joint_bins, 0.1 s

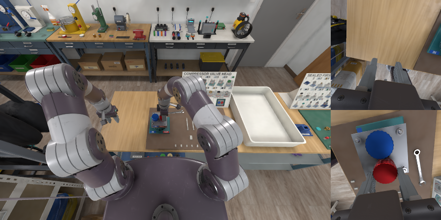R joints -26 38 29 77 1 36 -64, 458 9 152, -1 0 -100, 100 -1 -1, 49. L joints 22 15 31 103 1 29 -21, 388 319 216, 2 0 -100, 4 -100 0, 37. Torso joints 856. Base. Head 0 55. Camera 15 2 861, 57 0 -82, 0 -100 0

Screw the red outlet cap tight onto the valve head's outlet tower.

128 127 129 129 128 127 166 108 128 128 128 128 128 128 128 101 128 128 128 128 128 128
